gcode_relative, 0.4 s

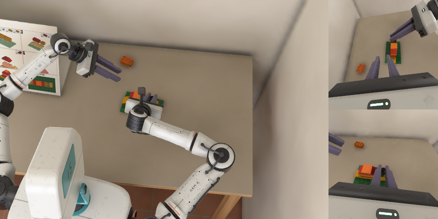R 568 -104 87, 73 -1 -69, -2 -100 -1, 14. L 604 45 135, 12 -69 -71, -98 -18 0, 26. Base. Camera -165 -304 1520, 43 9 -90, 24 -97 2

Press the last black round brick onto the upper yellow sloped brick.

T1 G91 G1 X0.1 Y0.0 Z0.1 A-0.1 B0.8 C0.0 S26.3
